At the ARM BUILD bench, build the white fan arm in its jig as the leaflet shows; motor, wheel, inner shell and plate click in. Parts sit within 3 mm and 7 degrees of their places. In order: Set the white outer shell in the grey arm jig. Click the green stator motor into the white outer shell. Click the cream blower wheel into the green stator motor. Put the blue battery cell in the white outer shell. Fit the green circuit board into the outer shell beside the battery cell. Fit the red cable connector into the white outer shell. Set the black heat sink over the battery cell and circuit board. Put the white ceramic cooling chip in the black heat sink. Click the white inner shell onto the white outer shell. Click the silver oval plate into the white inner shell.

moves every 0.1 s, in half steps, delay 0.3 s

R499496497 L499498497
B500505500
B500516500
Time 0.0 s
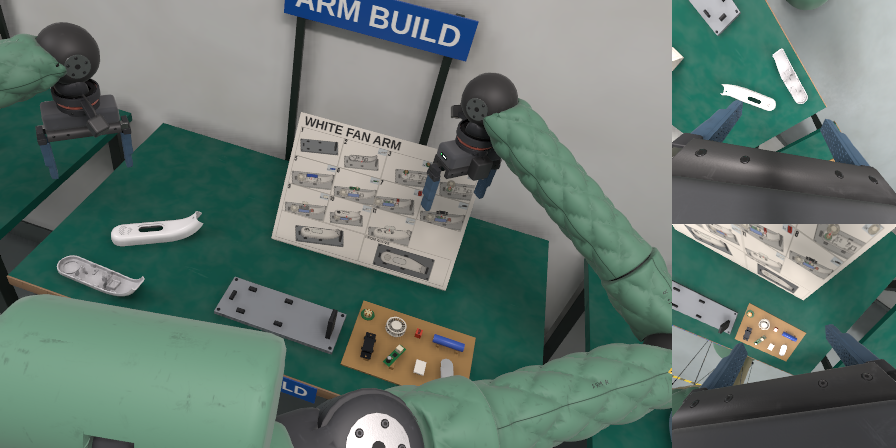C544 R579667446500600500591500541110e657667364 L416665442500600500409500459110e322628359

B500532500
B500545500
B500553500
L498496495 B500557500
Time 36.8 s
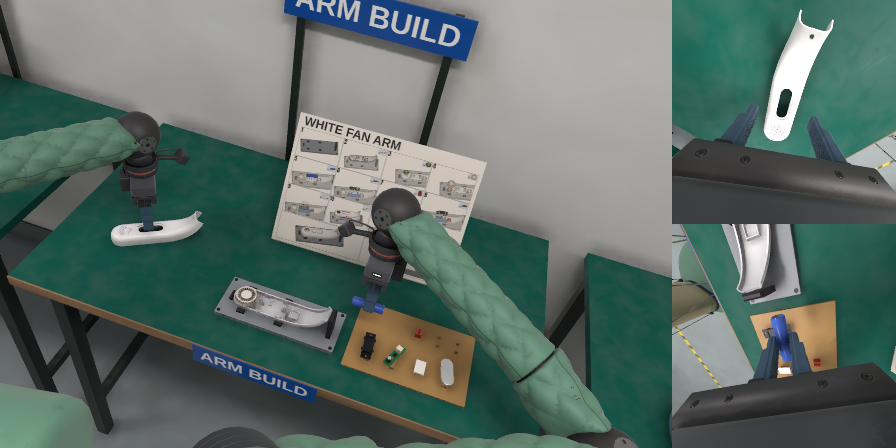C544 R541717420494598479530521593016e624689337 L426724475500600500526500403070e340656383

R391504511
R393512510
R400520509
R420530508
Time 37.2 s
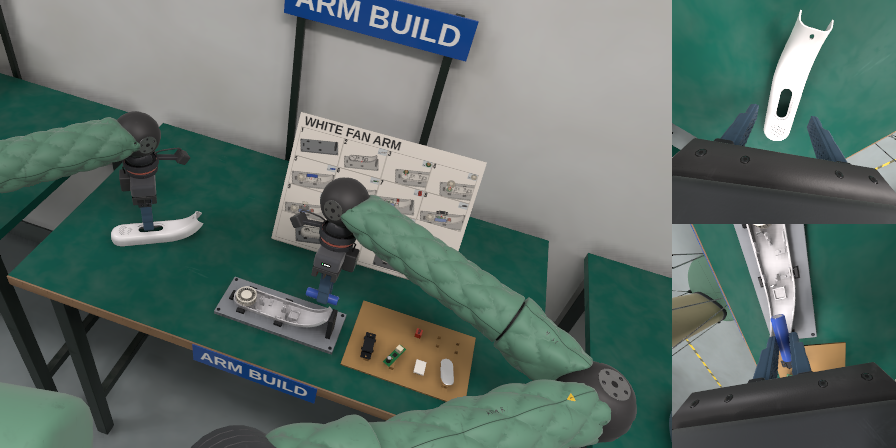C544 R518717423494598479530522593016e620674356 L426724475500600500526500403070e339655383

R440538505
R470534501501502503500
R487526501e483476521
R496516499
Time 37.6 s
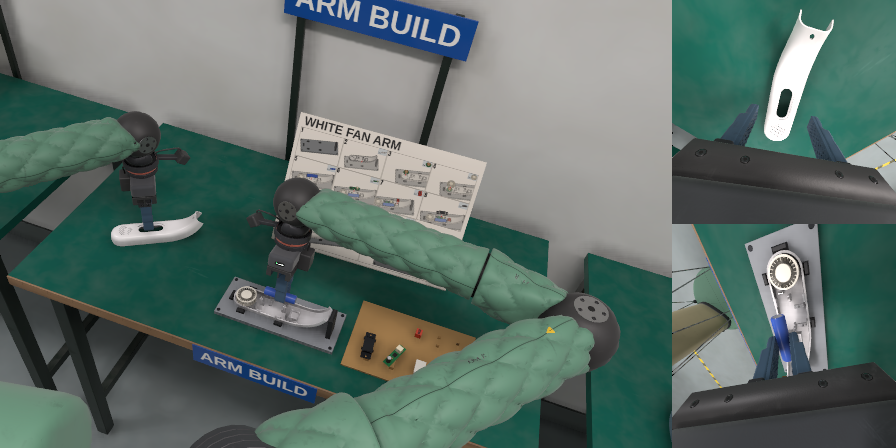C544 R501724424494598479530522593016e612659372 L426724475500600500526500403070e340655383

R498508499
hold
hold
hold
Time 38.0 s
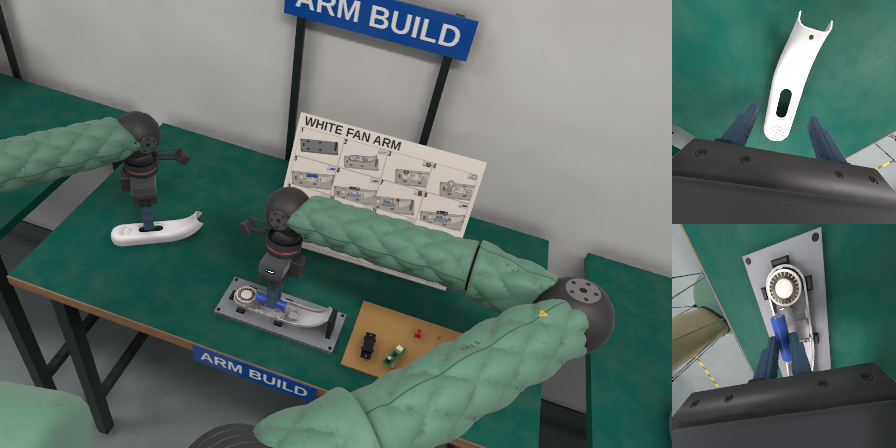C544 R499728425493598480531522593016e611657374 L426724475500600500526500403070e339655383

hold
R500500496501500498500
R500504496501498496500
R500512496
R499516497
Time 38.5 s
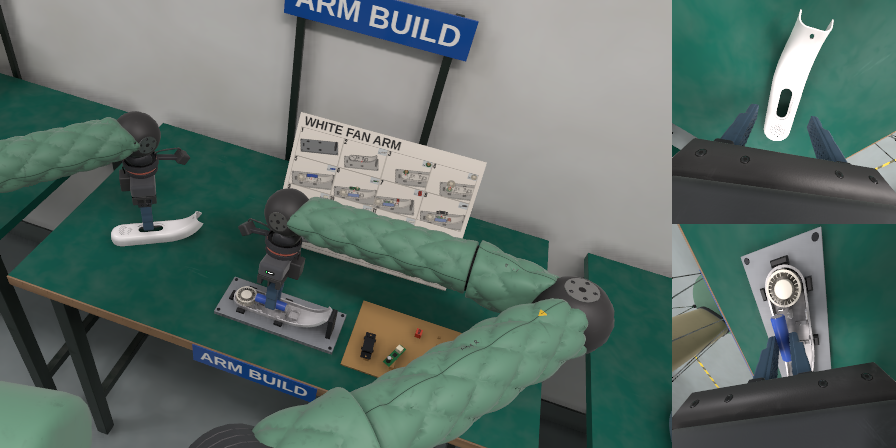C544 R499729425493598480531521593016e611657374 L426724475500600500526500403070e339655383

R501518498
R501514498
R499510497
R499506497
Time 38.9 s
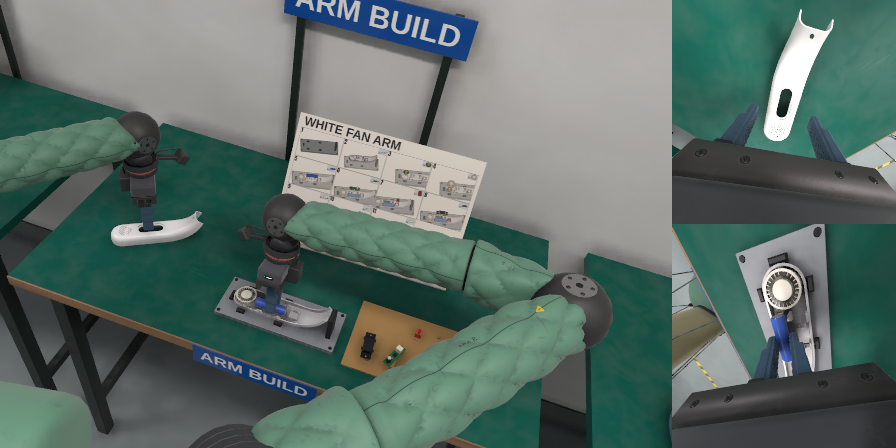C544 R499732425495598480530521593016e610656375 L426724475500600500526500403070e340655383

hold
hold
R499498497500500500510
R499498497500500500505
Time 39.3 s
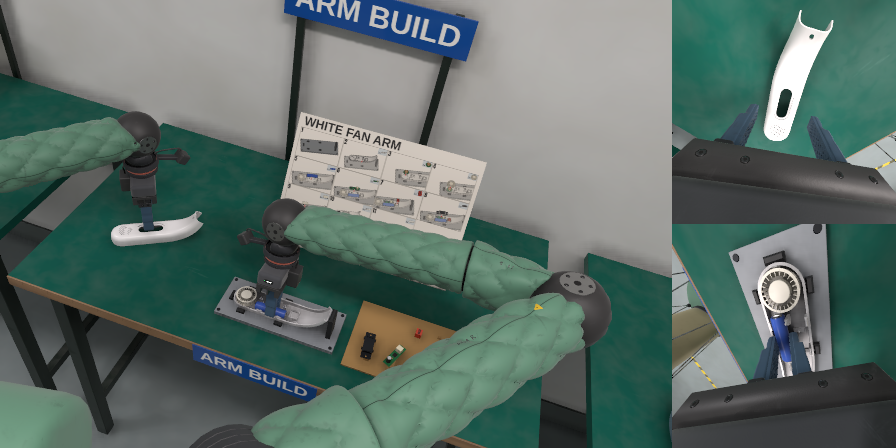C544 R499734425495598480530520593016e610656376 L426724475500600500526500403070e339655383

hold
hold
hold
hold
R499490497
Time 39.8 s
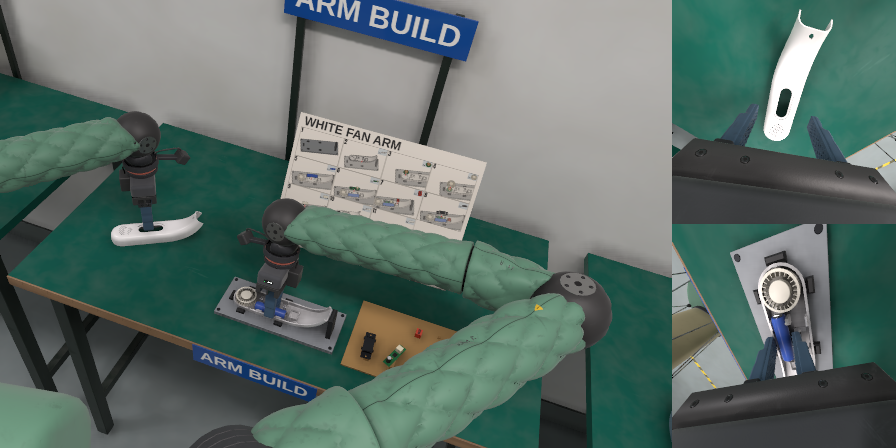C544 R499734425495598480530521593021e610656376 L426724475500600500526500403070e340655383

R499474497
R508454495500502500500
R524436488504506501500
R541436482507510505500
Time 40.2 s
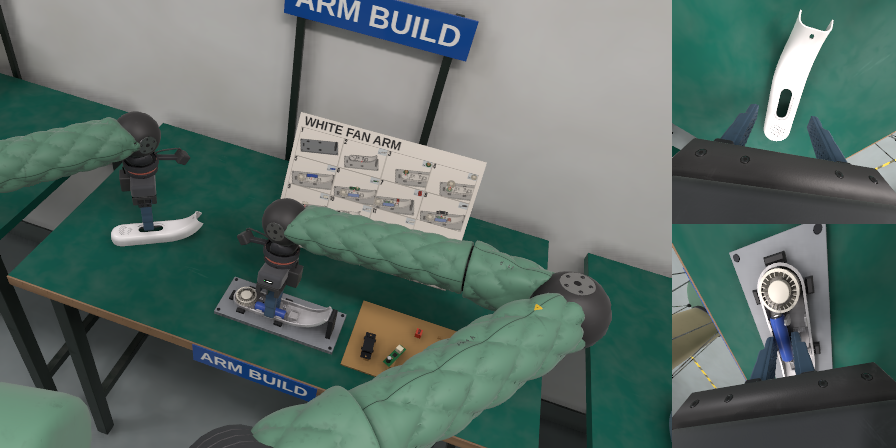C544 R499733425495598480530521593021e610656375 L426724475500600500526500403070e340655383

R561446474509514505500e539590416
R575462471509516505534e536602402
R588474467511518504500e537598381
R595480466515520506500e526598373
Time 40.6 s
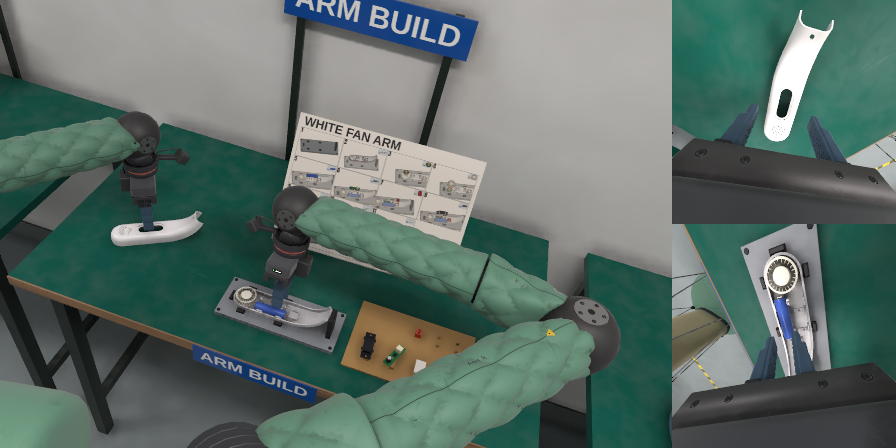C544 R505722423491598484535518592021e618671361 L426724475500600500526500403070e340655383

R597488465513520505500e515596373
R599492465515520506500e503600370
R597496467516520504500e494588376
R597502465514520503500e487580379
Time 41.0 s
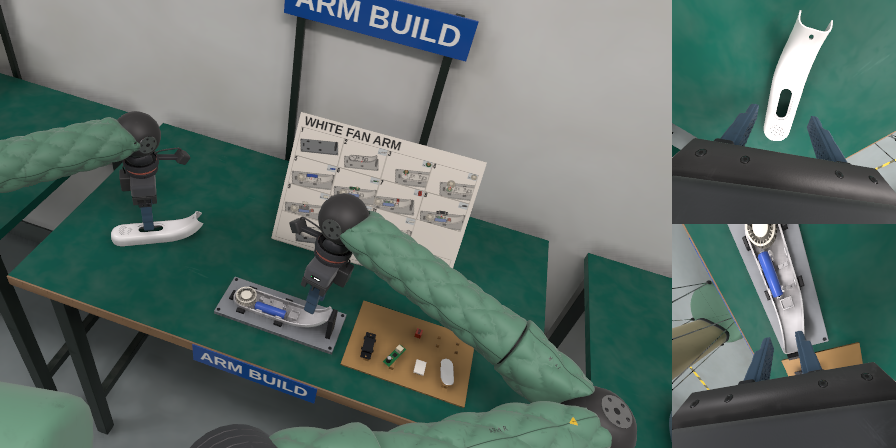C544 R524717416485599495547512588053e623694334 L426724475500600500526500403070e339656383

R599510465514520503500e480574381
R593518470514520503500e477562388
R572526474512516502500
R552530482508510501500
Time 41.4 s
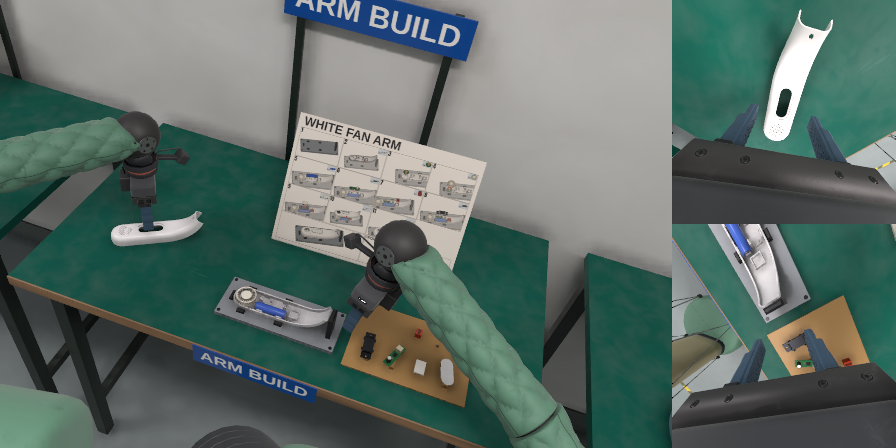C544 R545717409481598507559505581055e620713306 L426724475500600500526500403070e340656383

R528528487504506500500
R513520494
R503514497
R501508498
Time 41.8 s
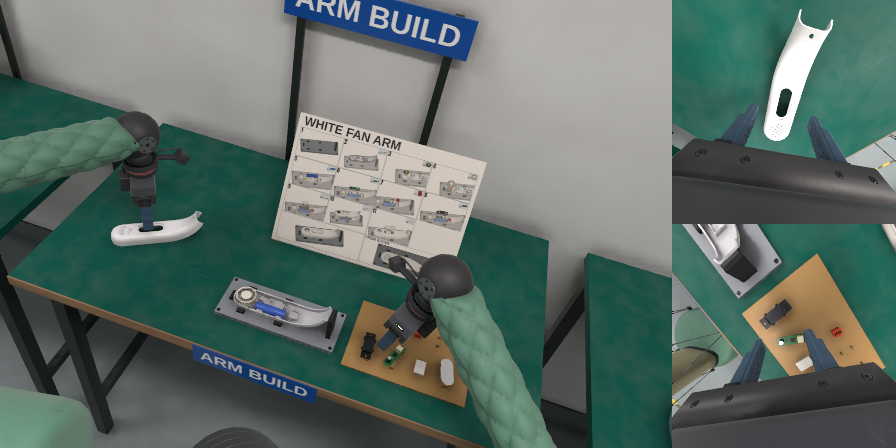C544 R559723405481597516566501575055e616721290 L426724475500600500526500403070e340656383

hold
hold
hold
R499512497502500501500
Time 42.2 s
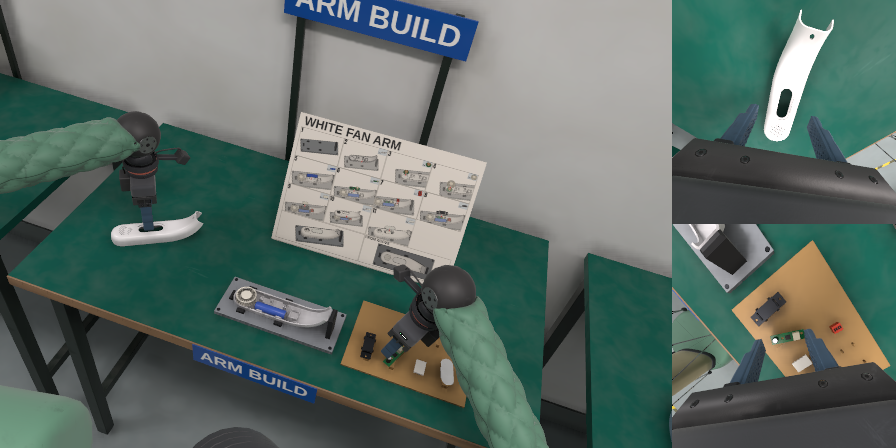C544 R560726404481597517567500574055e615722288 L426724475500600500526500403070e340656383

R499526497
R501528498
R499522497
R499514497
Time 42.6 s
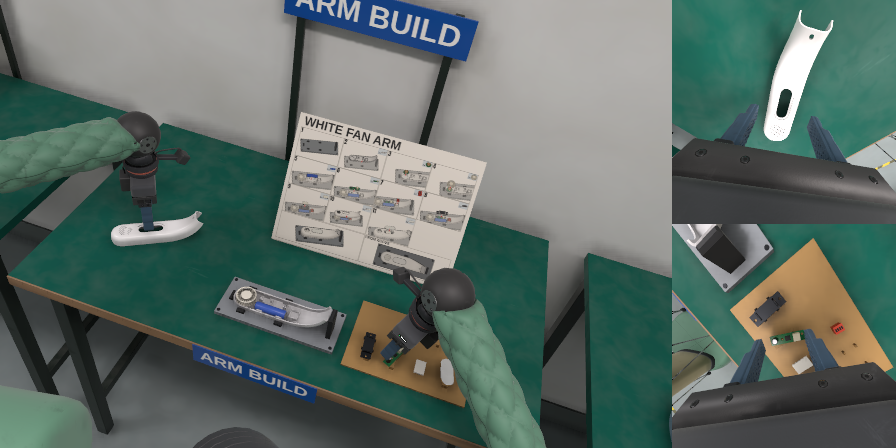C544 R560729404481597517567500574055e614723286 L426724475500600500526500403070e340656383

R499508497
hold
hold
R501496498500500500460
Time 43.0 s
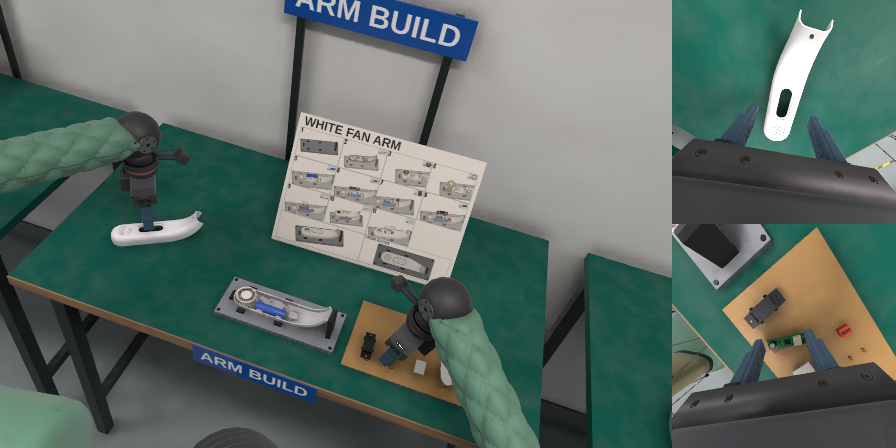C544 R560733405481597517567500574055e614724285 L426724475500600500526500403070e340656383

R499496497500500500460
R499498497500500500460
R499498497502500501490
R499494497502500501490
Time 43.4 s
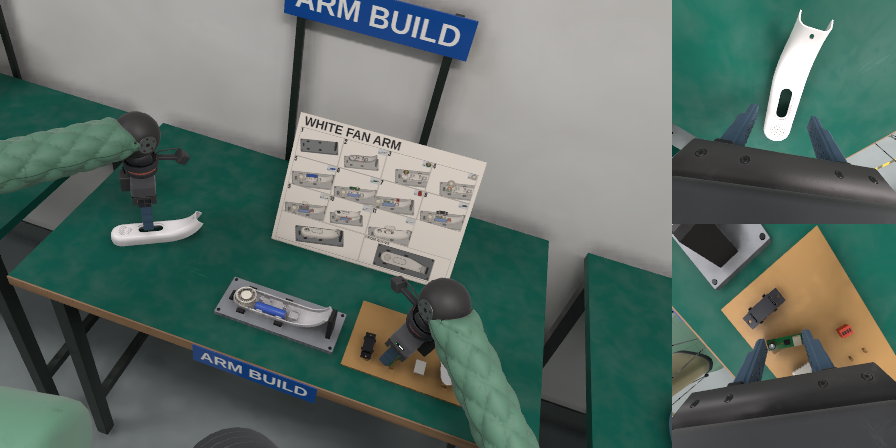C544 R560733405481597517567500574044e614724285 L426724475500600500526500403070e340656383

R496474499500502500490
R490450503500506500500
R470432512501516498500
R446428522500528500500
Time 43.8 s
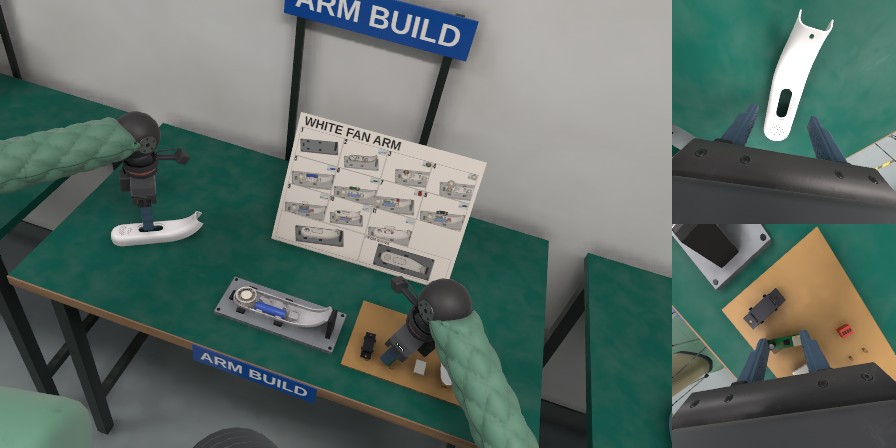C544 R560732404480596518567500574044e614724285 L426724475500600500526500403070e340656383

R433440530500536500500
R428460530500538500500e522458594
R426474531500540500500e519454595
R426480531500540500500e519450595
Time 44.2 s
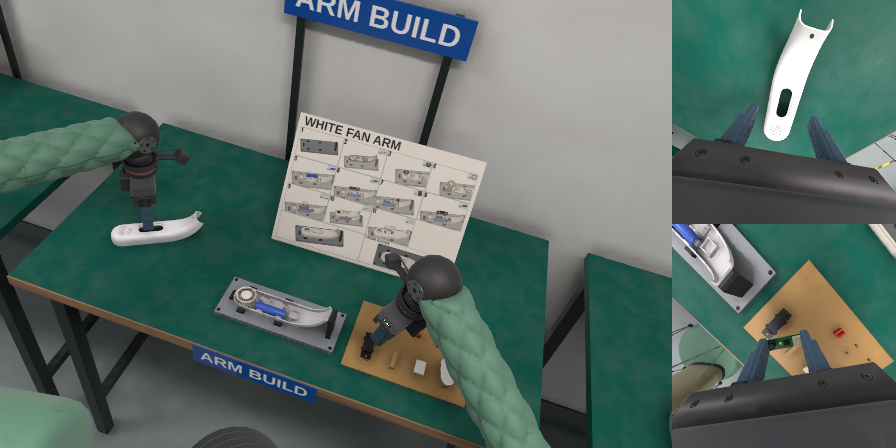C544 R551719409485597521580500561044e617720300 L426724475500600500526500403070e340656383

R428486530502540501500e513446595
R426492529501540503500e509438598
R426494529501540503500
R426498529500540500500
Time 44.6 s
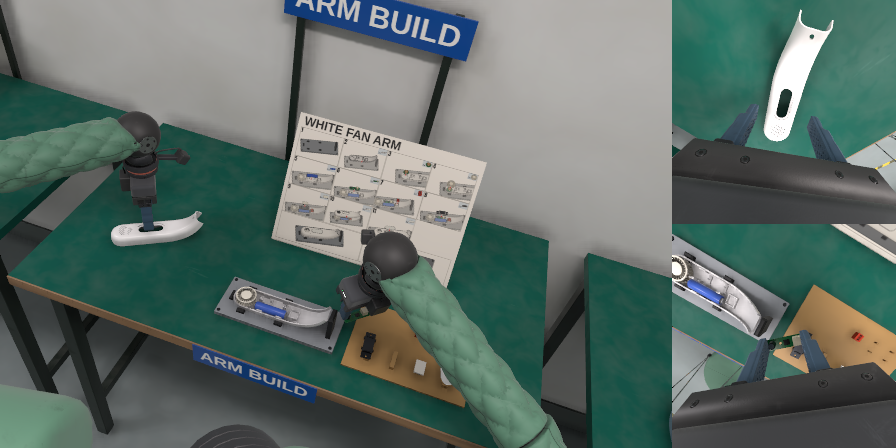C544 R535715416492597524594499535044e621709319 L426724475500600500526500403070e340656383

R426500529500540500500
R429502528500540500500
R427508528502540501500
R427512528502538501500
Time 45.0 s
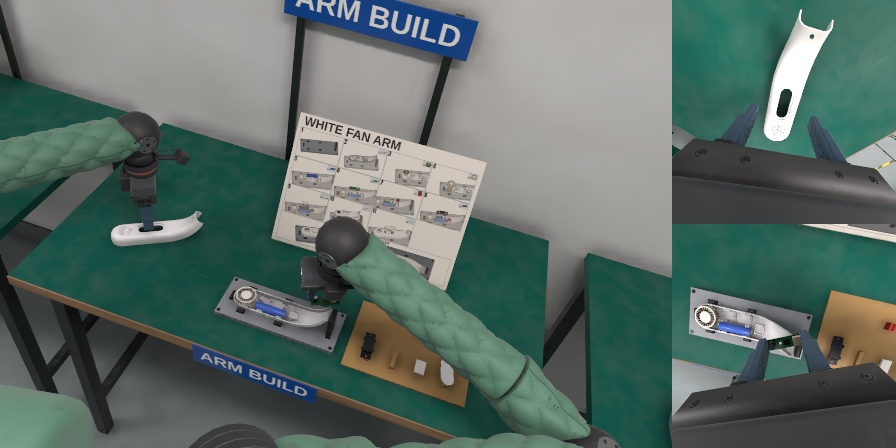C544 R520715423500597526600499506044e622693342 L426724475500600500526500403070e340656383

R434522526501534503500
R447528520499530502500
R465528512499520502500
R481524505501510503500
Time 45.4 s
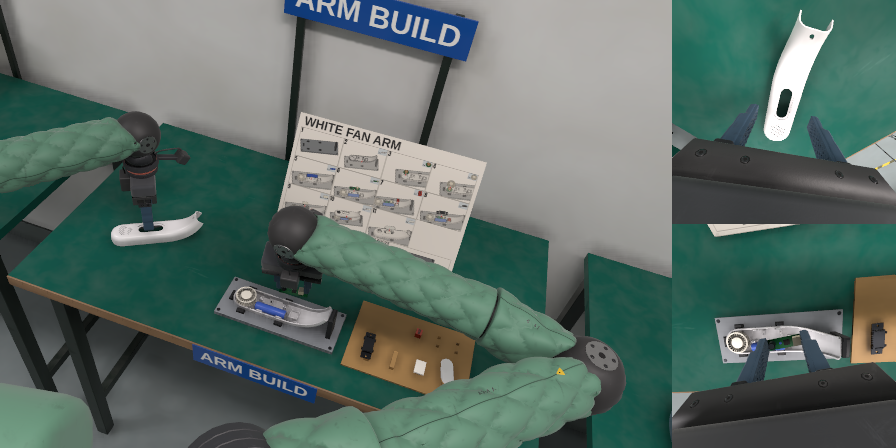C544 R505719430507596526598499478044e616668365 L426724475500600500526500403070e340655383

R492518499502504501500
R497510497500502500500
hold
hold
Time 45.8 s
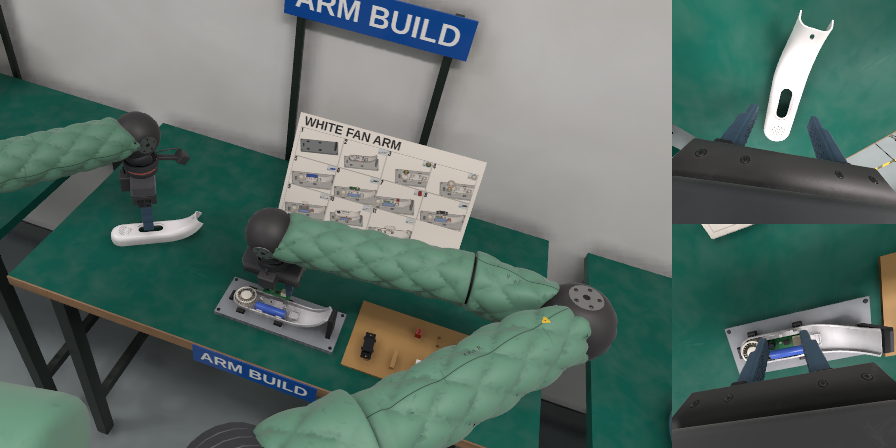C544 R500725432509596525595500468044e612658373 L426724475500600500526500403070e340655383

hold
hold
hold
hold
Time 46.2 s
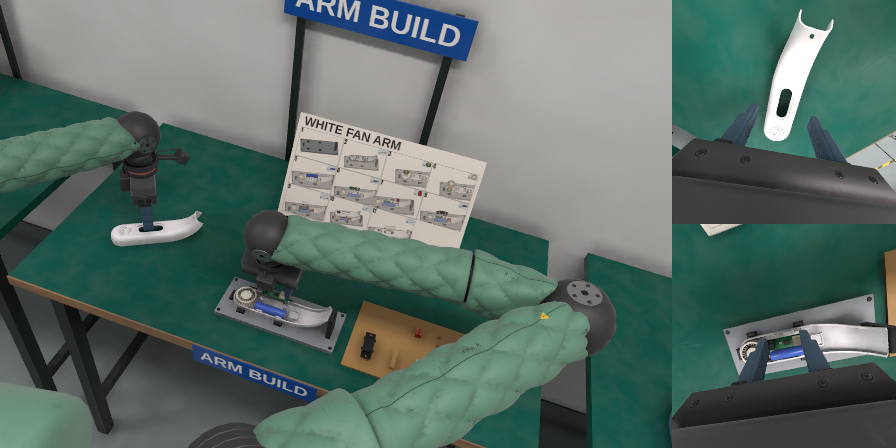C544 R500726432509597524595500468044e612658373 L426724475500600500526500403070e339655383

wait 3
R499500497500498500500
R498504495
R498514495500498500500
R499522497
R501524498
R499520497
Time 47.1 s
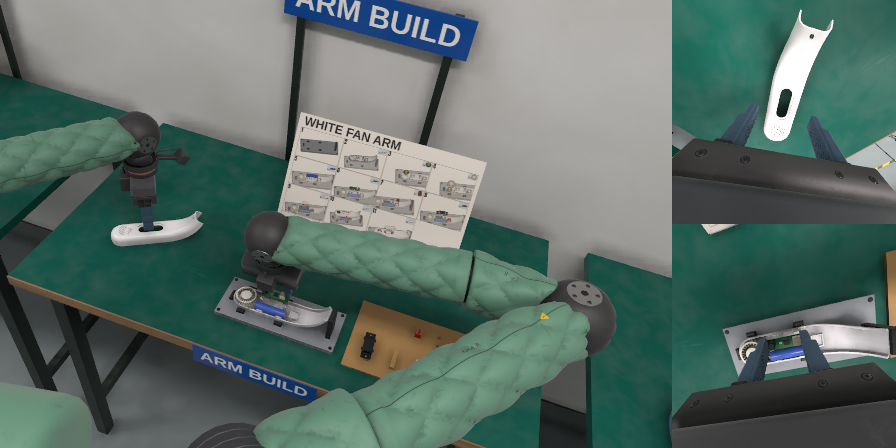C544 R500727432508597524595500469044e612658373 L426724475500600500526500403070e340655383

R499514497
R499508497
hold
hold
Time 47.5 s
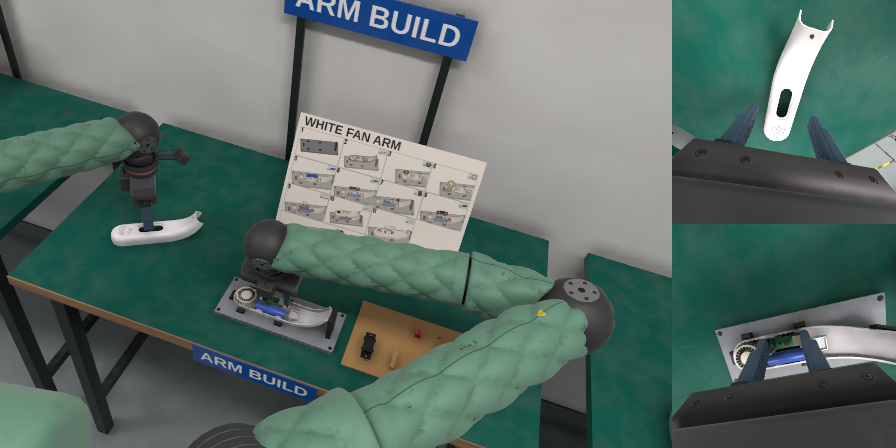C544 R500732432508597524595499470044e611657374 L426724475500600500526500403070e340655383

R499498497500500500510
R499498497500500500506
hold
hold
R501494498
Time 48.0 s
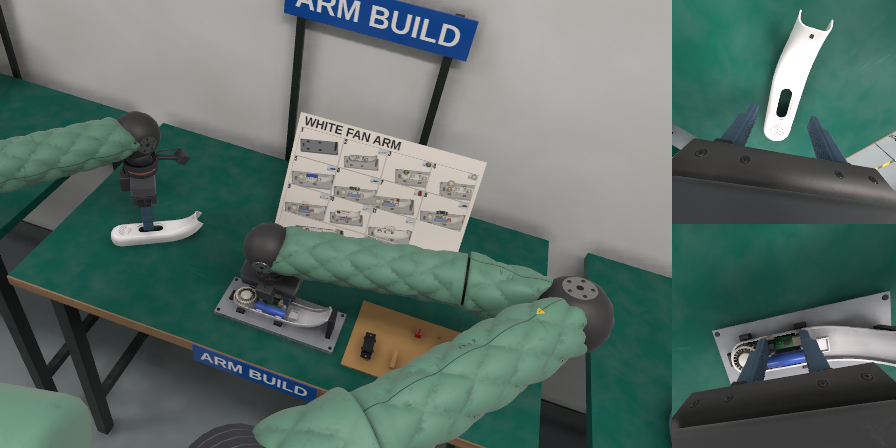C544 R500733432508597525595500470044e611657374 L426724475500600500526500403070e340655383

R501478496
R504460495500498500500
R520444493497488501500
R538440491496476500500
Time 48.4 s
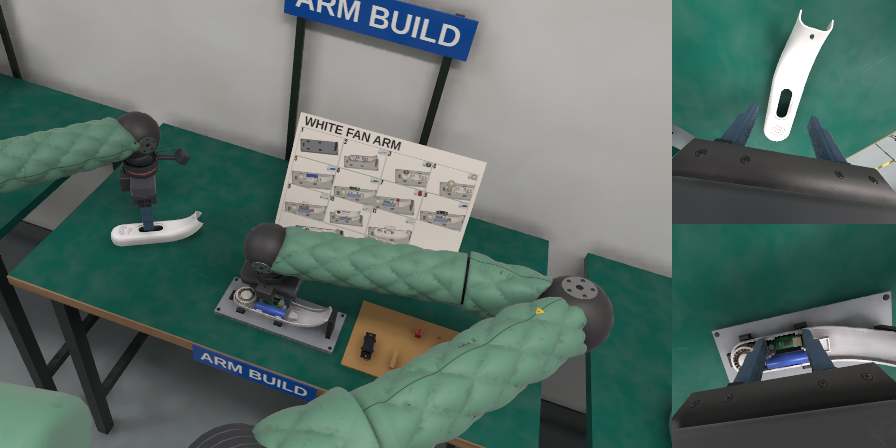C544 R500733432508597524595500470050e611658374 L426724475500600500526500403070e340655383

R554450489496468500500e535588426
R563466488494464500476e530592422
R565480487494462500500e521584424
R565484487494460500500e515580427
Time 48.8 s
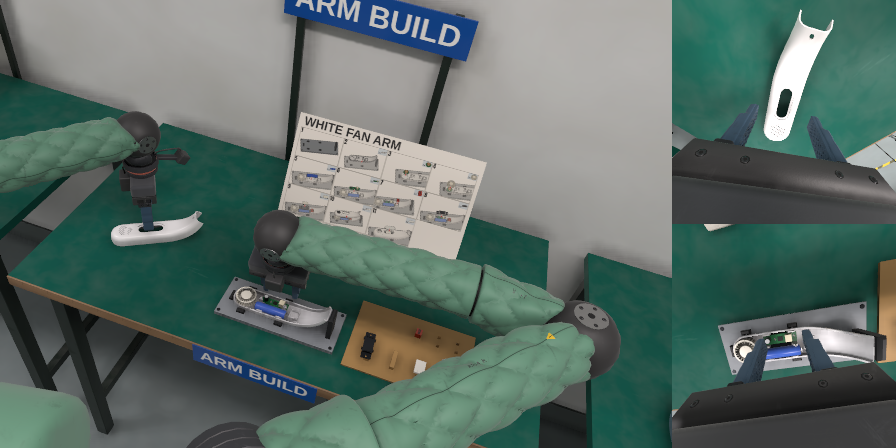C544 R505722431505597523598500481050e618672361 L426724475500600500526500403070e340655383

R565488487494462500500e511566432
R565490487493464497500e507556443
R567494487493462497500e503548448
R565496487494462498500e502540449
